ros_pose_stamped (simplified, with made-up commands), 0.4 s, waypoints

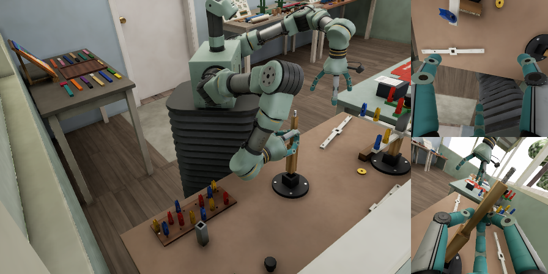R 345 -325 245, 63 78 -1, 78 -63 1, 8, tips 0 -18 146, 3 7 143, -7 7 142. L 491 -45 269, 0 0 -100, 0 -100 0, 142, tips 0 82 147, 71 -41 147, -71 -41 147. Base. Camera 299 -1211 829, -25 80 -55, 97 23 -10
right_pose: {position: {x: 0.3448, y: -0.3246, z: 0.2447}, orientation: {x: -0.639, y: -0.308, z: -0.636, w: 0.303}}
right_gripper: {position: 0.0081}
right_thumb: {thumb_x: 0.0000, thumb_y: -0.0183, thumb_z: 0.1456}
right_index: {index_x: 0.0028, index_y: 0.0070, index_z: 0.1429}
right_middle: {middle_x: -0.0070, middle_y: 0.0075, middle_z: 0.1422}
left_pose: {position: {x: 0.4913, y: -0.0446, z: 0.2687}, orientation: {x: -1.000, y: 0.000, z: 0.001, w: 0.001}}
left_gripper: {position: 0.1421}
left_thumb: {thumb_x: 0.0000, thumb_y: 0.0820, thumb_z: 0.1466}
left_index: {index_x: 0.0711, index_y: -0.0410, index_z: 0.1465}
left_middle: {middle_x: -0.0711, middle_y: -0.0410, middle_z: 0.1465}
base: {forward: 0.0000, left: 0.0000, turn_left: 0.000}

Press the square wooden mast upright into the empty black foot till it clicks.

right_pose: {position: {x: 0.3444, y: -0.3270, z: 0.2352}, orientation: {x: -0.648, y: -0.318, z: -0.630, w: 0.288}}
right_gripper: {position: 0.0256}
right_thumb: {thumb_x: 0.0000, thumb_y: 0.0126, thumb_z: 0.1256}
right_index: {index_x: -0.0232, index_y: -0.0149, index_z: 0.1139}
right_middle: {middle_x: 0.0191, middle_y: -0.0115, middle_z: 0.1173}
left_pose: {position: {x: 0.4914, y: -0.0442, z: 0.2686}, orientation: {x: -1.000, y: 0.000, z: 0.001, w: 0.000}}
base: {forward: -0.0001, left: 0.0001, turn_left: 0.000}
